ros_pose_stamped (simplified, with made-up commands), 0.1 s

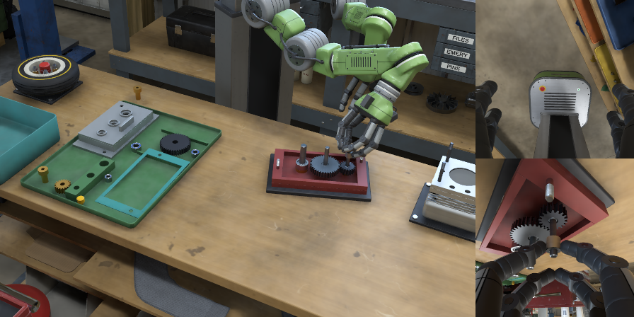R 607 -224 106, 1 -63 -78, 100 2 1, 14, tips 18 -16 146, 18 14 146, -18 6 146, -18 -7 146. L 386 47 31, 0 0 -100, 0 -100 0, 126, tips 18 74 147, 18 -74 147, -18 -74 147, -18 74 147. Base. Camera 1491 -1130 984, -67 44 -60, 54 84 2
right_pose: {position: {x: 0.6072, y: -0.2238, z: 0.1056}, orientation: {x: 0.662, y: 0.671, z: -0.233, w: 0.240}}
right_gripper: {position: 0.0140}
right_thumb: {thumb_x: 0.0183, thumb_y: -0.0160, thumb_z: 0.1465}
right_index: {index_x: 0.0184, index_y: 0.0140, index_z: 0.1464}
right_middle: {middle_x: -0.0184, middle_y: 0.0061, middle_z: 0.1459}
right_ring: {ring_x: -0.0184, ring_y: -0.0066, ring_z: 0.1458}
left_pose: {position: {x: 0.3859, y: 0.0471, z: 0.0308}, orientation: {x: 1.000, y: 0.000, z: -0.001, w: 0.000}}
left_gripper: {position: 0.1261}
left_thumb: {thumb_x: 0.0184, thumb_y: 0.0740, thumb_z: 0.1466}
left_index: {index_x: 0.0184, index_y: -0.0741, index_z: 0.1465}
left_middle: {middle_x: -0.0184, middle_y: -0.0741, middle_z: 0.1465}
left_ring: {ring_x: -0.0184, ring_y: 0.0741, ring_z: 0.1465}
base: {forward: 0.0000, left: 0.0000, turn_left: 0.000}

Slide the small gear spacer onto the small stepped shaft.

right_pose: {position: {x: 0.6071, y: -0.2239, z: 0.0908}, orientation: {x: 0.662, y: 0.671, z: -0.231, w: 0.241}}
right_gripper: {position: 0.0003}
right_thumb: {thumb_x: 0.0183, thumb_y: -0.0128, thumb_z: 0.1453}
right_index: {index_x: 0.0184, index_y: 0.0095, index_z: 0.1450}
right_middle: {middle_x: -0.0184, middle_y: 0.0020, middle_z: 0.1441}
right_ring: {ring_x: -0.0184, ring_y: -0.0027, ring_z: 0.1441}
left_pose: {position: {x: 0.3860, y: 0.0470, z: 0.0308}, orientation: {x: 1.000, y: 0.000, z: -0.001, w: 0.000}}
base: {forward: 0.0000, left: -0.0001, turn_left: 0.000}
